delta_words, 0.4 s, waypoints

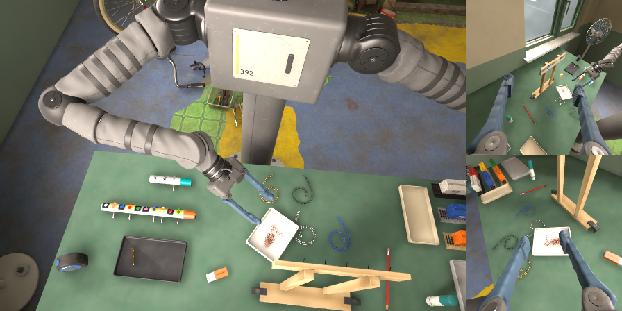R 73 772 251, 69 61 -39, -50 0 -87, 62. L 499 427 175, -77 44 -47, -52 0 86, 124. Camera 911, 0 88 47, 100 0 0

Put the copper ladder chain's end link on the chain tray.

done
